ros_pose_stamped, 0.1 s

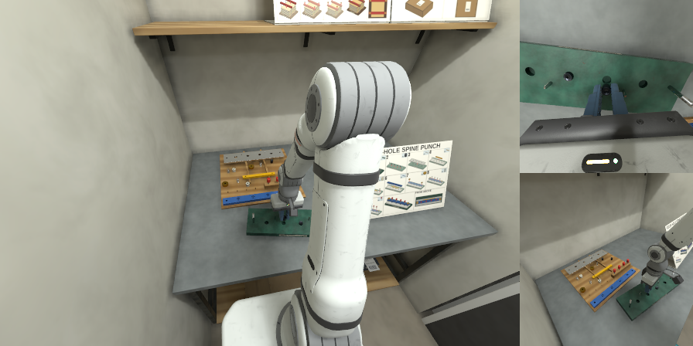R 419 -36 64, 0 0 -100, 0 100 0, 15. Base. Camera 6 136 692, 73 -13 -67, -17 -98 0
pose: {position: {x: 0.4190, y: -0.0362, z: 0.0639}, orientation: {x: 0.000, y: -1.000, z: 0.001, w: 0.001}}
gripper: {position: 0.0147}
base: {forward: 0.0000, left: 0.0000, turn_left: 0.000}

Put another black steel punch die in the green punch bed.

pose: {position: {x: 0.4161, y: -0.0357, z: 0.0587}, orientation: {x: 0.000, y: -1.000, z: 0.001, w: 0.001}}
gripper: {position: 0.0052}
base: {forward: -0.0001, left: 0.0000, turn_left: 0.000}
